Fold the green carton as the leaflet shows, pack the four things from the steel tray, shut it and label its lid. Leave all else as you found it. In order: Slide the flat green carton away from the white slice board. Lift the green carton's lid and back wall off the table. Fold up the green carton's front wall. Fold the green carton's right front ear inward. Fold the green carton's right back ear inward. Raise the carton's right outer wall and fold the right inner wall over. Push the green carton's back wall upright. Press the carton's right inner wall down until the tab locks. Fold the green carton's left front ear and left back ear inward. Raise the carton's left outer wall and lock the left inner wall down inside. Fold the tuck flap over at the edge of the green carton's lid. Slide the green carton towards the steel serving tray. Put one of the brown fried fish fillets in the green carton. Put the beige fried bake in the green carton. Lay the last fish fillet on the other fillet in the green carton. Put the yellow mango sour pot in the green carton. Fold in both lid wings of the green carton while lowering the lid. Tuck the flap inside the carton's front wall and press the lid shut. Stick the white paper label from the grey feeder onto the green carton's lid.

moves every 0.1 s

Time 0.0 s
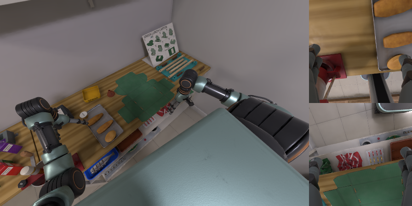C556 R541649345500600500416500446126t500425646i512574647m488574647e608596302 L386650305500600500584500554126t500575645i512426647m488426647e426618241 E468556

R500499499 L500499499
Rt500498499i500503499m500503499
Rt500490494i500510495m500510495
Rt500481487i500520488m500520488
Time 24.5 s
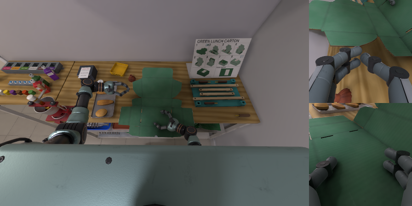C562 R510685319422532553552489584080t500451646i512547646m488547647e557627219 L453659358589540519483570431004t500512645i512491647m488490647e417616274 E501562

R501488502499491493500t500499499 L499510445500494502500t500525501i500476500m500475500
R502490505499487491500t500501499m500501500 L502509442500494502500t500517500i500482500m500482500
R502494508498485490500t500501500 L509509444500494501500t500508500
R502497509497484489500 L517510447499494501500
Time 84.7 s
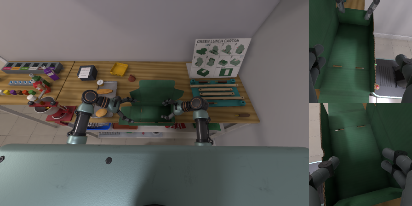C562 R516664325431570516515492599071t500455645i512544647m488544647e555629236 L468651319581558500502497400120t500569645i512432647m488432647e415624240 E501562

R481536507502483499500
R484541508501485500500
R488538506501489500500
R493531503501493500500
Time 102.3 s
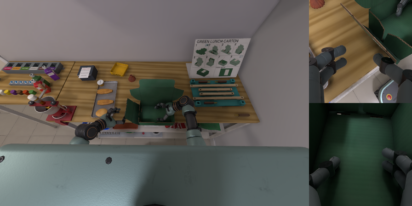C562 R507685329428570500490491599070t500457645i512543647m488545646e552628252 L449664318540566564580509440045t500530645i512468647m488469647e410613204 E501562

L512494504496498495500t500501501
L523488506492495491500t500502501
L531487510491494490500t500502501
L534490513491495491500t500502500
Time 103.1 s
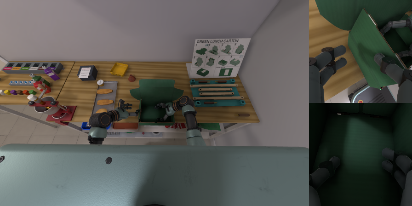C562 R507685329428569500490491599070t500457645i512543647m488545646e552628252 L469658325547568557585483449047t500532645i512468647m488469647e439624213 E501562

Lt500502500
L499500501
hold
Lt500502500
L502502502500501500500t500509500i500494500m500493500
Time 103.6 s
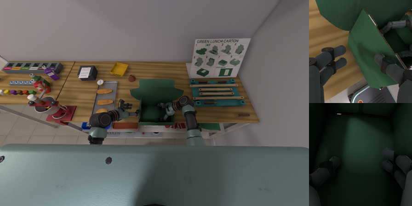C562 R507685329428570500490491599070t500457645i512543647m488545646e552628252 L469658325547568557585483449047t500532645i512468647m488469647e440625213 E501562

L505504504t500511500
L508505506499502499500t500513500i500493500m500492500
L509505507499502499500t500512500i500494500m500495500
L509505507499502499500t500513500i500494500m500494500
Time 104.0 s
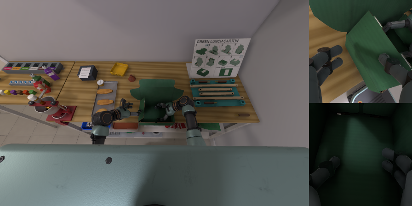C562 R507685329428570500490491599070t500457645i512543647m488545646e552628252 L471660327549567555583482447063t500541645i512461647m488461647e442625216 E501562

L509505506499502499500t500511500i500495500
L509507506500503499500t500512500i500494500m500494500
L507508506501502499500t500510500
L505509505501502499500t500510500i500494500m500494500
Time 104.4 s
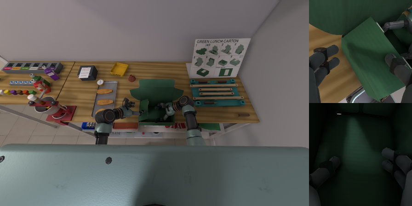C562 R507685329428570500490491599070t500457645i512543647m488545646e552628252 L475662329552567554581481444080t500552645i512455647m488455647e445626218 E501562

L505509504502502499500i500496500
L505510504502502500500t500507499i500495500m500495500
L505509504502502499500t500504499i500496500m500496500
L504511504502502500500t500504499i500495500m500495500
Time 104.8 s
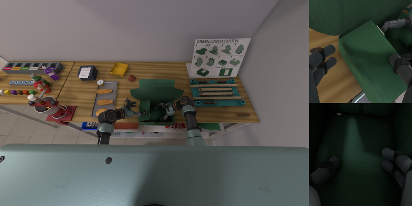C562 R507685329428570500490491599070t500457645i512543647m488545646e552628252 L477666330555564554579481441092t500559645i512450647m488450647e445627220 E501562

L502513505502502500500
L501515505502501501500t500500501
L500516505502501501500t500498501
L499518506503499503500t500495501
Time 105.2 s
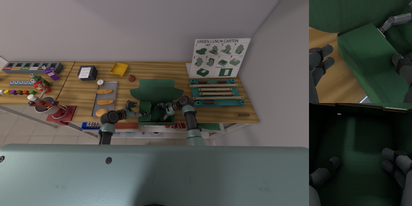C562 R507685329428570500490491599070t500457645i512543647m488545646e552628252 L477671331556563554578484439099t500563644i512447647m488447647e445627221 E501562

L495521510503497507500t500493501
L494518510502497507500t500492501
L496510507501498505500t500491501
Lt500490501
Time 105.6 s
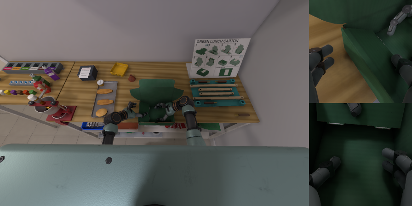C562 R507685329428570500490491599070t500457645i512543647m488545647e552628252 L475678334550565557580491441097t500561644i512447647m488447647e447627223 E501562

Lt500489502
Lt500489502
Lt500489502
Lt500489501
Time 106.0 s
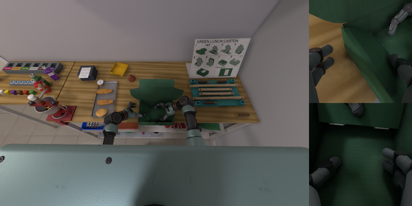C562 R507685329428569500490491599070t500457645i512543647m488545647e552628252 L475678334549566557580492441093t500557645i512447647m488447647e447627222 E501562

hold
Lt500490501
L499500504
Lt500494500i500502500m500502500
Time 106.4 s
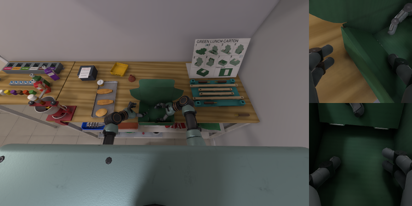C562 R507685329428569500490491599070t500457645i512543647m488545647e552628252 L475678334549566557580492441091t500555646i512447647m488447647e447627222 E501562

Lt500499500i500504500m500504500
L500500504t500500499
L500500503500500501500i500504500m500504500
L500500503500500502500t500498500i500505500m500504500
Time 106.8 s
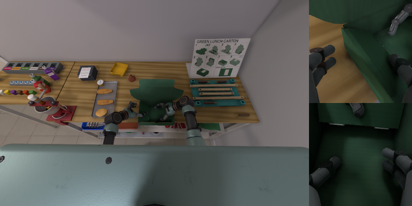C562 R507685329428570500490491599070t500457645i512543647m488545647e552628252 L475678334549566557580492441090t500557645i512450647m488450647e448627223 E501562

L500501502500500502500t500498501m500504500
L501501502500500502500i500505500m500505500
Li500505500m500505500
L501501502500500502500i500505500m500505500
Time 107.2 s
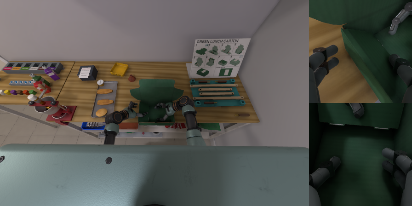C562 R507685329428570500490491599070t500457645i512543647m488545647e552628252 L476678334547567557580494441085t500557645i512456647m488455647e449627223 E501562

Li500505500m500505500
L501502502500500502500i500505500m500505500
L501502502i500505500m500505500
L502502502500500502500i500505500m500505500
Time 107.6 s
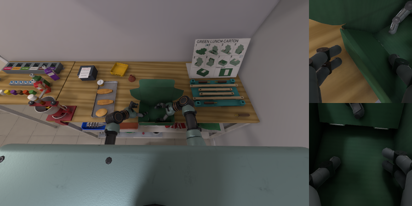C562 R507685329428570500490491599070t500457645i512543647m488545647e552628252 L476678334546568557580495440079t500557645i512461647m488461647e450627223 E501562

L502502502500499502500i500505500m500505500
L501502502500499502500i500505500m500505500
L501502501500500502500i500505500m500505500
L501502501500500502500i500505500m500505500
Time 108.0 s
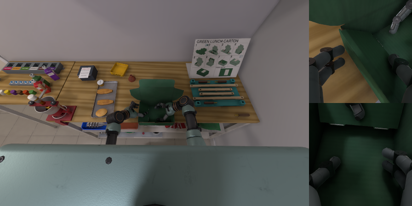C562 R507685329428570500490491599070t500457645i512543647m488545647e552628252 L476678334545569557580497440073t500556645i512467647m488466647e452627223 E501562

L501502501500500502500i500505500m500505500
L501502501500500502500i500505500m500506500
L501502501500500502500i500505500m500506500
L501502501500500502500i500506500m500506500
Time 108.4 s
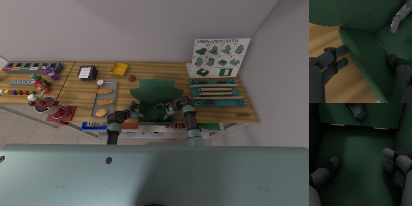C562 R507685329428570500490491599070t500457645i512543647m488545647e552628252 L477678334543570557580499440067t500556645i512472647m488472647e453627223 E501562

L501502501i500501500m500506500
Lm500506500
Lm500506500
Lm500506500
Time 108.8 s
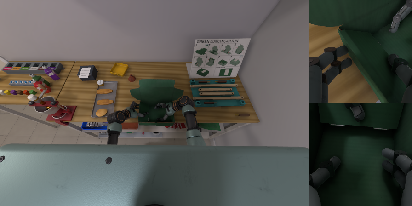C562 R507685329428570500490491599070t500457645i512543647m488545647e552628252 L477678334543570557580500440063t500556645i512472647m488479647e453627223 E501562

Lm500506500
L500502501m500506500
Lm500506500
L499503500t500492500i500503499m500502499
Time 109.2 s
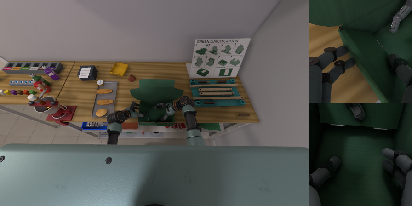C562 R507685329428570500490491599070t500457645i512543647m488545647e552628252 L477678334543570557580500440061t500556645i512472647m488485647e453627223 E501562

L499503500t500480499i500511497m500509496
L499503500t500469497i500518494m500516492
Lt500467496i500521493m500520491
L499501500t500476497i500521493m500520491
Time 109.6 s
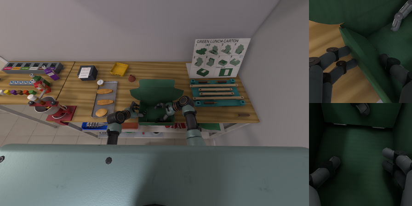C562 R507685329428570500490491599070t500457645i512543647m488545646e552628252 L476679334542570557580500440036t500536645i512477645m488489645e453627223 E501562

L500501499t500479495i500522494m500521492
Li500519494m500518493
hold
hold
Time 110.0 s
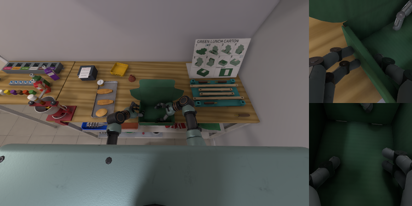C562 R508685329428570500490491599070t500456645i512543647m488544646e552628252 L475679334542570558581501441026t500530644i512482645m488493645e453627222 E501562

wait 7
Lt500486496i500515494m500513493
L504500499499501499500t500490498i500507498m500501498
L505500498t500494500i500497500m500487501
L505500498t500496501i500494501m500482502
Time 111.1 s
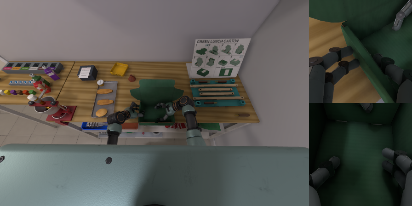C562 R508685329428570500490491599070t500457645i512543647m488544646e552628252 L476679334541570558581500441027t500529644i512479646m488491645e454627222 E501562

L504500499499500500500t500497501i500495501m500481502
Li500497501m500490501
Lt500497500
L500501501
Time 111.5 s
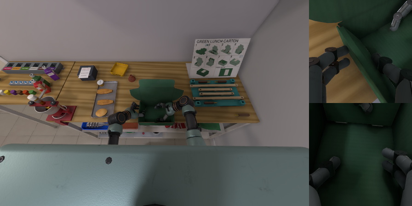C562 R507685329428569500490491599070t500457645i512543647m488545646e552628252 L477679333541571557581500442036t500527646i512473647m488474647e455626222 E501562

Lt500499500m500505500
hold
L499501501t500500499m500505500
Lm500505500
